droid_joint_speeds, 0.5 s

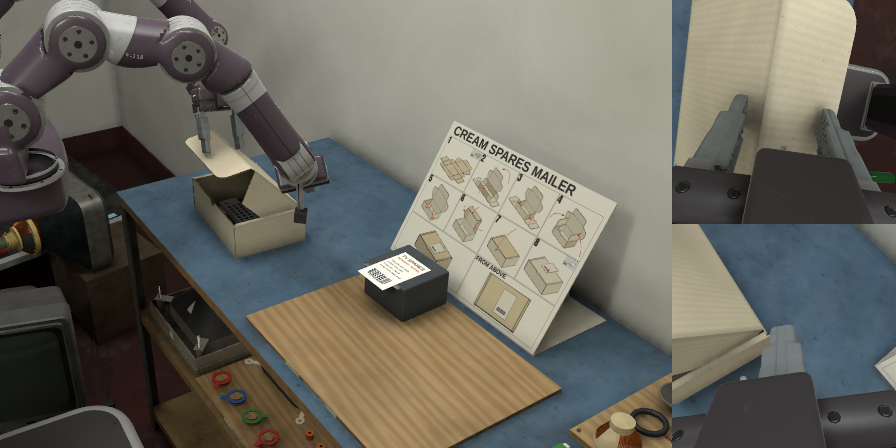R joints 14 47 44 58 -96 -46 26, 600 -156 916, 47 62 -63, 88 -43 22, 0. L joints -10 37 31 73 -144 -46 74, 487 14 960, -10 -42 -90, -99 1 10, 64. Torso joints 773. Base. Camera -86 -1448 1673, 44 75 -50, 87 -50 1

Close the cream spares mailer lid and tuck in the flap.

[-0.50, 0.86, -0.86, -0.49, -1.25, 0.01, 1.10, 1.00, 0.00, -0.01, 0.00, 0.01, 0.00, 0.00, 0.00, 0.32, 0.000, 0.000, 0.000, 0.000]
